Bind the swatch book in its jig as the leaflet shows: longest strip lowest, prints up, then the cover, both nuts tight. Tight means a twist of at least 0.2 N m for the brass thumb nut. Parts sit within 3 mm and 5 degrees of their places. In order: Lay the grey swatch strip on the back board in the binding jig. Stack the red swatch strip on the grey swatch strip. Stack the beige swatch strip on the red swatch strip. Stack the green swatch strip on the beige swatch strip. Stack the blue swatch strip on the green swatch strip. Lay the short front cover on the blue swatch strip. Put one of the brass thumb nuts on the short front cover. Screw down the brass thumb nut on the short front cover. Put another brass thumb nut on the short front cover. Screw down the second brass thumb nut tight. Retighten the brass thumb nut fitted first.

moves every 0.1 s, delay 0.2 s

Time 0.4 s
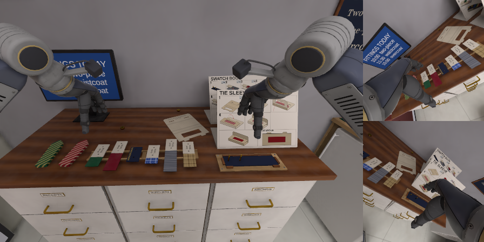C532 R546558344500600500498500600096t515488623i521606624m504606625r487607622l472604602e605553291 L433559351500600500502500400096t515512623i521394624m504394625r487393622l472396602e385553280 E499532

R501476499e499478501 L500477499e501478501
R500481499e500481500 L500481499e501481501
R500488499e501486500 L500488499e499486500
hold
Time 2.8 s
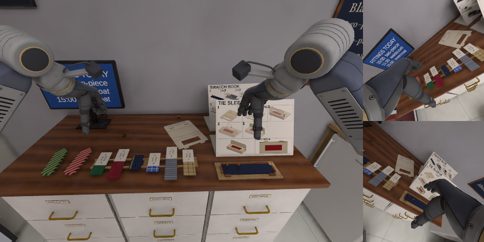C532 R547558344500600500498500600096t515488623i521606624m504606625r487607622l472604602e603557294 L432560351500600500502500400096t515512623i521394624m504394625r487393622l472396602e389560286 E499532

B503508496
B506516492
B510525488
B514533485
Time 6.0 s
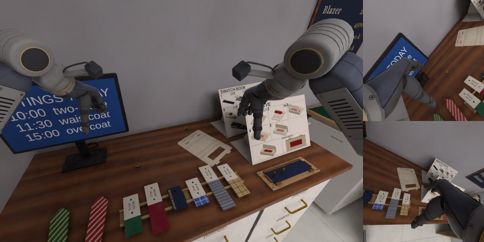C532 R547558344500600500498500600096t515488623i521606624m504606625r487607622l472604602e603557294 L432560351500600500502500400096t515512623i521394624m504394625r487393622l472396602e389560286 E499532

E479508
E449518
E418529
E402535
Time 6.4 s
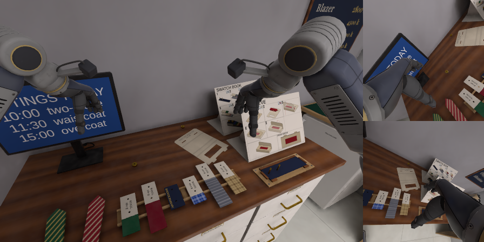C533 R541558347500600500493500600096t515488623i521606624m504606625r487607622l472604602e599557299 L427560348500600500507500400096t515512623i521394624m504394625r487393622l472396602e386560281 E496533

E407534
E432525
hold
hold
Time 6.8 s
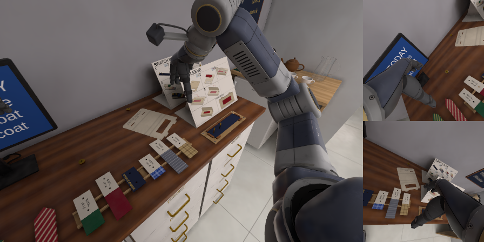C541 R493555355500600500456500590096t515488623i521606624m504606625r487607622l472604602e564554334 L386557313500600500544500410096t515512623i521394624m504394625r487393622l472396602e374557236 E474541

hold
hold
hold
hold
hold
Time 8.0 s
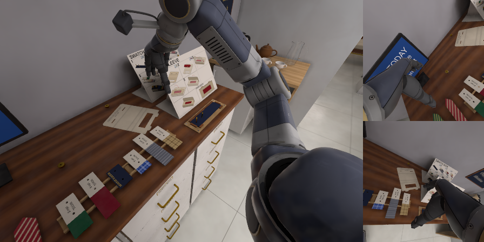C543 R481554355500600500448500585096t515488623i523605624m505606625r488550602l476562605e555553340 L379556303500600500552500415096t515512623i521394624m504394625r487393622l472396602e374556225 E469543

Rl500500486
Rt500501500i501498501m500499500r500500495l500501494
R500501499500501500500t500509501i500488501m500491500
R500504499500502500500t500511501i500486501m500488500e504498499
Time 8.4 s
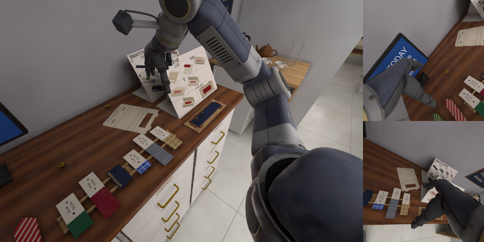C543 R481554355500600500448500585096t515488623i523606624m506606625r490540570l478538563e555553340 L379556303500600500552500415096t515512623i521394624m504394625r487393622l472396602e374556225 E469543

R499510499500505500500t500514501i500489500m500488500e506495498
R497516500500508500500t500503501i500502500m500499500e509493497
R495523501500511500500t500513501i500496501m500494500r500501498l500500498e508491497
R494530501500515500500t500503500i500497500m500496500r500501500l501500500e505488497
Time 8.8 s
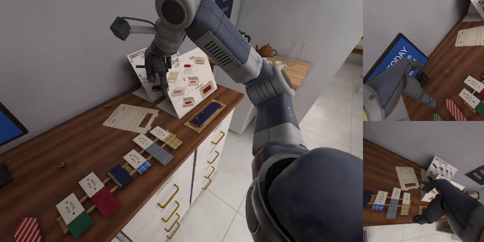C543 R481558355500600500453500588077t515501624i523591626m506594625r490540566l478539560e556552339 L379556303500600500552500415096t515512623i521394624m504394625r487393622l472396602e374556225 E469543

R493537501501518501500t500501499i500498499e502486497
R492542502501520501500t500498499i500499499m500498500r500500501l500500501e494491500
R491543502500521500500t500509500i500497500m500494500r500500499l500500499e484498504
R490544502500521500500t501521499i500491501m500489499r500500497l500500497
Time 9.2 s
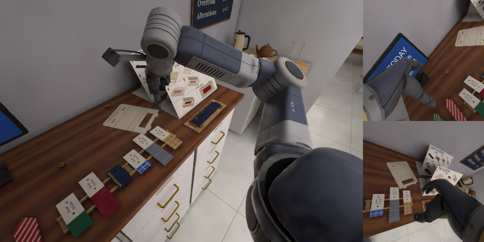C543 R477572356500600500475500597070t515505625i523590625m506590625r490541566l479539560e559547338 L379556304500600500552500415096t515512623i521394624m504394625r487393622l472396602e374556225 E469543

R490545502500521500500t500498500i501500500m500501500r499500500l500501500e475513508
R490545502500521500500i500503500r500500501l500500501e473506506
R491544502500522500500e471508505
R491543502501522500500e468516504
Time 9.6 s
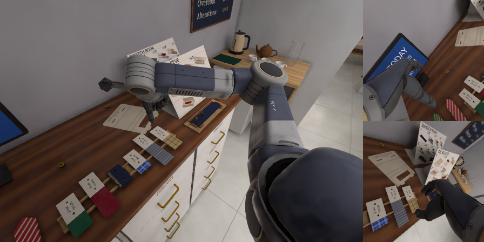C543 R473593357500600500507500600057t515513625i524586626m506585625r490540565l479539559e550549340 L379556304500600500552500415096t515512623i521394624m504394625r487393622l472396602e374556225 E469543

R491544502500521500500e470524503
R491544503500521500500e470527501
R492542502500519500500e473524499
R493538501501516500500
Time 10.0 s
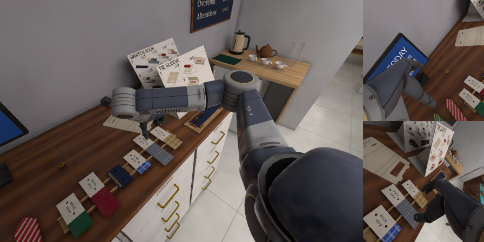C543 R469613359500600499539501592069t515505625i523589626m506589625r490540566l479539560e537556342 L379557303500600500552500415096t515512623i521394624m504394625r487393622l472396602e374557225 E469543

R495530501501513500500
R497524500500511501500
R499517500500507501500
R500511500500503500500
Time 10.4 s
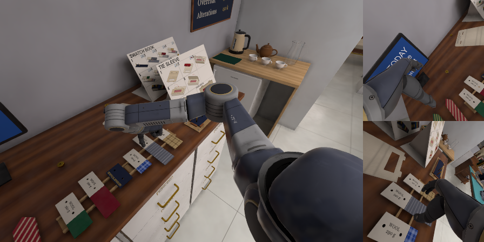C543 R465627360501600500559500581069t515505625i523589626m506589625r490540566l479539560e527564341 L379555303500600500552500415096t515512623i521394624m504394625r487393622l472396602e375555225 E469543

R500505500500502500500
R500502499
R501500499
hold
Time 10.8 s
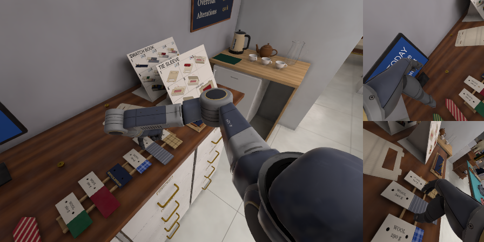C543 R465631360500600500564500577069t515505625i523589626m506589625r490540566l479539560e524568340 L379555303500600500552500415096t515512623i521394624m504394625r487393622l472396602e374555225 E469543

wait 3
R502498499
hold
hold
R502500499i500501500m500499500
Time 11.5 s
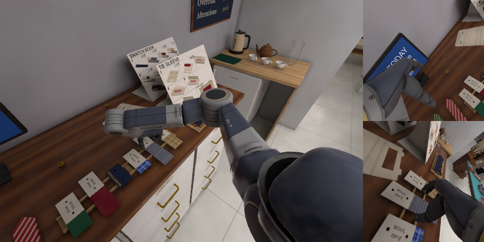C543 R465631360500600500564500577069t515505625i523589626m506589625r490540566l479539560e525568340 L379555303500600500552500415096t515512623i521394624m504394625r487393622l472396602e374555225 E469543

R502502499t500502500
R502505499t500511500i500496500m500495500r500500498l500500499
R501510500t500501500i500501500m500499500r499500500l501500500
R501515500t500510500i500495500m500494500r500500499l500500499
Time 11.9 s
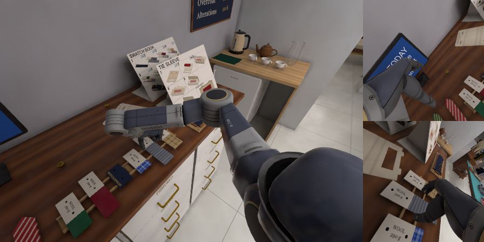C543 R465631360500600500564500577068t515506625i524589626m506588625r490540566l479539560e525569340 L379555303500600500552500415096t515512623i521394624m504394625r487393622l472396602e374555225 E469543

R501517499t500496500i500499500m500501500r500500501l500500501
R502516499m500501500
R501511499
R501507499t500503500i500497500m500495500
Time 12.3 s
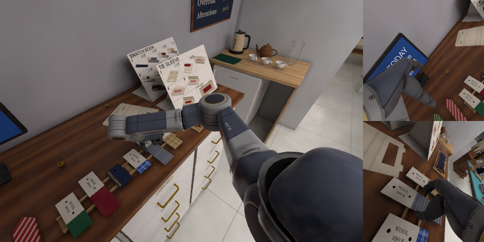C543 R465638360500600500564500577059t515511625i523586626m506585625r490540565l478539559e524572340 L379555303500600500552500415096t515512623i521394624m504394625r487393622l472396602e374555225 E469543

Rt500510500i500490500m500488500
Rt500510500i500490500m500488500
Rt500499500i500498500m500500499
Rt501514498i500497499m500495498r500500499l501500498
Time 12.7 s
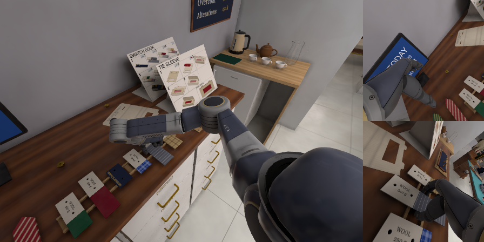C543 R465641360500600500564500577055t515511625i524581626m506580626r490540566l478539560e524574339 L379555303500600500552500415096t515512623i521394624m504394625r487393622l472396602e374555225 E469543

Rt502529494i499491498m500489496r500500497l501500497
Rt503539490i499484497m500483495
R501495500t502535491m500482495r500500497l501500497
R502489501500499500500t502537490i498479497m499478495r500500497e502491502
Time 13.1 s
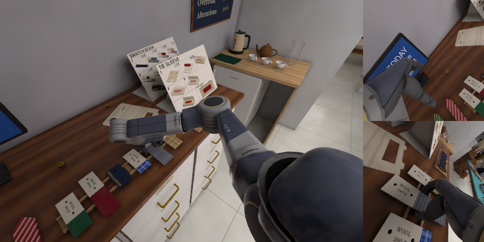C543 R465641360500600500564500577053t516514624i524581625m506581625r490540564l479539558e524574339 L379555303500600500552500415096t515512623i521394624m504394625r487393622l472396602e374555225 E469543

R507481504500496500500l501500498
R512474510500492500500r500500497l500500498
R519471518500487500500
R526473525500483500500i499481497m500480494r500501497l500500498e540479504
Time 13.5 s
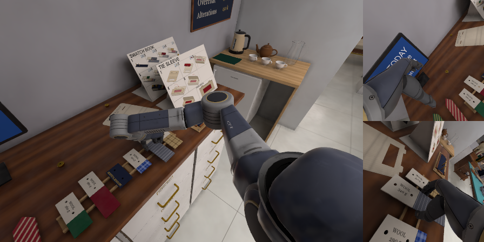C543 R467635362500600500560500580052t515513625i523580626m506580626r490540561l480539555e526571340 L379555303500600500552500415096t515512623i521394624m504394625r487393622l472396602e375555225 E469543

R534481533500477501500e551478501
R540489540500472501500t502536491i499482497m500481495l500501498
R544495544500469500500t502535491r499501498
R545497546501467500500e561493483
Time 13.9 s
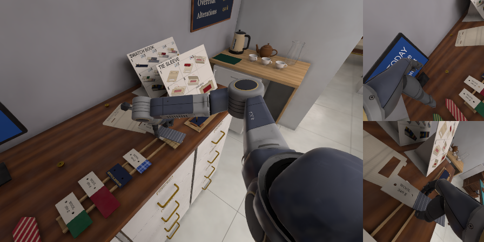C543 R479624374500600500534500594052t515513625i524580626m506580626r491541558l479539553e544561342 L379554303500600500552500415096t515512623i521394624m504394625r487393622l472396602e374554225 E469543

R546500546500466501500t502534491i499483497r499501499l500501499e553496480
R545500545500467501500m500482495r500502499e541498481
R540499540501472501500l500501500e527502486
R534498535501476501500l500501500e514508492
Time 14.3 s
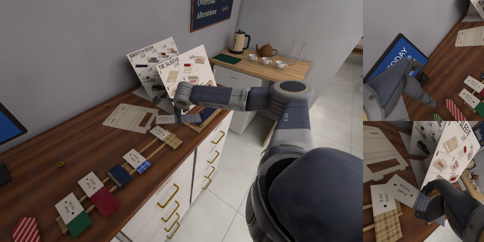C543 R498625394501600499485501599052t515513625i524580625m506580626r490542556l478541551e569559335 L379555303500600500552500415096t515512623i521394624m504394625r487393622l472396602e374555225 E469543

R530499532501478501500
R530499532501478500500
R531500531501478500500
R528499528501478500500
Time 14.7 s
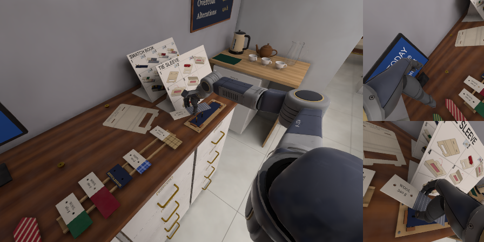C543 R512625410500600499450501587052t515513624i524580625m507580626r490543556l478542551e578563330 L379556304500600500552500415096t515512623i521394624m504394625r487393622l472396602e374556225 E469543

R525500524501480500500
R519500518501485500500
R513499512501491499500
R507499505501495499500t503533492i498484498m499482495
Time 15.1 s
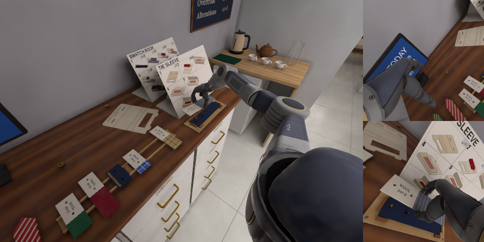C543 R524625422499600500427500568052t515513624i524580625m507580626r490543556l478542551e571571333 L379556303500600500552500415096t515512623i521394624m504394625r487393622l472396602e374556225 E469543

hold
hold
hold
hold
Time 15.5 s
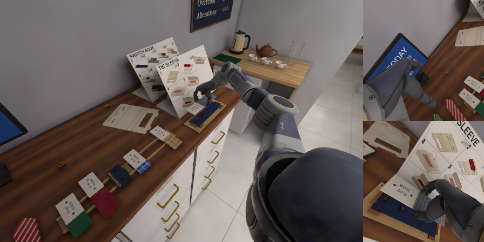C543 R527625425500600500422500563052t515513624i524580626m507580626r490543556l478542551e566571335 L379556303500600500552500415096t515512623i521394624m504394625r487393622l472396602e374556225 E469543

hold
hold
R499498498
R499498498500499500500
hold
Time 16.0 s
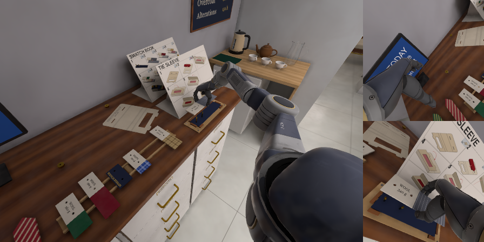C543 R527626425500600500423500563052t515513624i524580626m507580626r490543556l478542551e566571335 L379556303500600500552500415096t515512623i521394624m504394625r487393622l472396602e374556225 E469543

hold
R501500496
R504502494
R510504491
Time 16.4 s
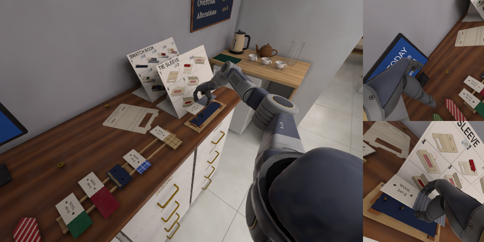C543 R526625425500600500422500563052t515513624i524580626m507580626r490543556l478542551e565571336 L379556303500600500552500415096t515512623i521394624m504394625r487393622l472396602e374556225 E469543

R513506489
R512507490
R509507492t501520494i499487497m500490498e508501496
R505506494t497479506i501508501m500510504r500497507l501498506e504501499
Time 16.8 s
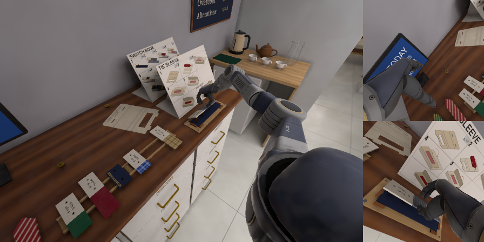C543 R531628422500600500422500563014t517538620i523567624m506565622r490543556l478542551e570573333 L379556303500600500552500415096t515512623i521394624m504394625r487393622l472396602e374556225 E469543

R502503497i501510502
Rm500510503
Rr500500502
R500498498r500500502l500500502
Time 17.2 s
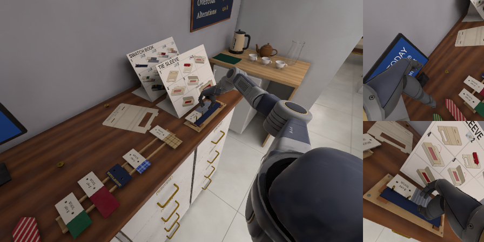C543 R533629421500600500422500563032t515525624i523571625m506572625r490540562l479540556e573573331 L379555303500600500552500415096t515512623i521394624m504394625r487393622l472396602e374555225 E469543

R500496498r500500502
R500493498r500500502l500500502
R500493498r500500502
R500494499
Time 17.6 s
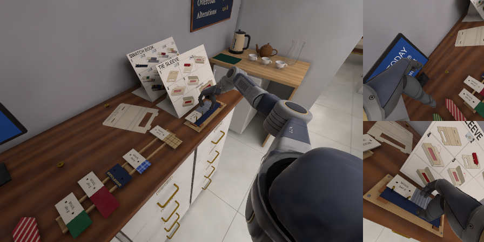C543 R532629421500600500422500563038t514521624i523573625m506573625r490540564l478539558e573573331 L379555303500600500552500415096t515512623i521394624m504394625r487393622l472396602e374555225 E469543

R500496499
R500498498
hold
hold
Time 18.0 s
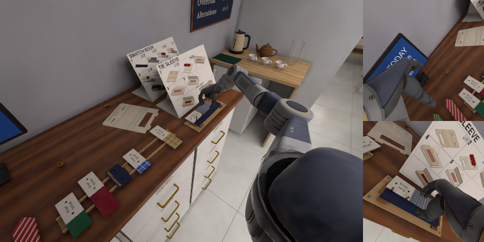C543 R532627421500600500422500563038t514521624i523573625m506573625r490540566l478540559e573572331 L379555303500600500552500415096t515512623i521394624m504394625r487393622l472396602e374555225 E469543

Ri500501500
Rt500495501i499507502m500494497
Rt500484502i497518502m499482484
Rt501474500i496523500m499472466
Rt501474498i495523497m500478460
Rt501482497i495516497m501490468
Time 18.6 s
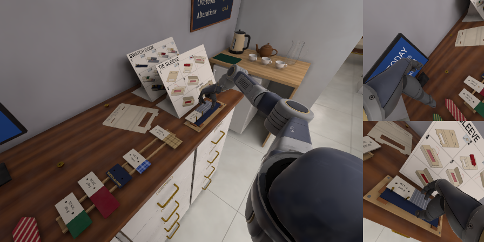C543 R533627421500600500422500563047t514510626i521586627m505559614r490540566l478540559e573572331 L379555303500600500552500415096t515512623i521394624m504394625r487393622l472396602e374555225 E469543

Ri496508498m501498486
Rm501499494
Rm500500497
R499499499t500505501i500495501
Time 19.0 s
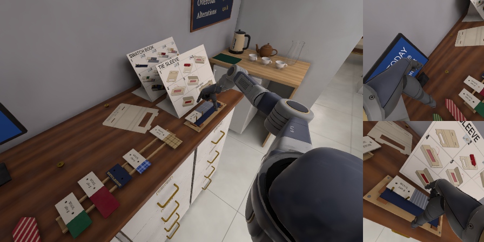C543 R533627421500600500422500563071t515488623i516605624m506543577r490540566l478540559e573572331 L379555303500600500552500415096t515512623i521394624m504394625r487393622l472396602e374555225 E469543

R496498501t500511501i500489501
R491498504500501500500t500513501i500487501
R486500507t500512498i500487494
R485502508500501500500t500508496i500494497
